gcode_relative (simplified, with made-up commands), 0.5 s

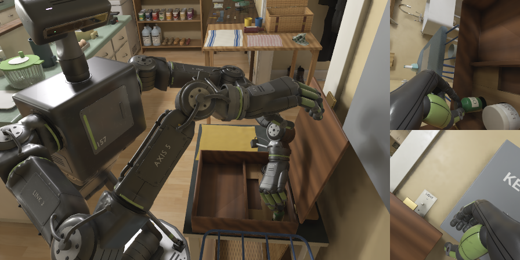R 575 90 450, 52 43 -74, 57 47 68, 31, tips 15 24 124, 21 70 125, 4 70 125, -12 71 122, -28 73 109. L 569 144 89, 49 -14 -86, 26 97 -1, 5, tips 15 -32 124, 16 -59 126, 7 -45 63, -11 -42 56, -22 -42 51. Base. Camera 636 -388 761, -43 67 -60, 86 51 -5

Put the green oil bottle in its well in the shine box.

T1 G91 G1 X0.0 Y0.0 Z0.0 A0.0 B0.0 C0.0 S31.1
T2 G91 G1 X-0.7 Y0.3 Z-11.5 A0.0 B0.0 C0.0 S0.0
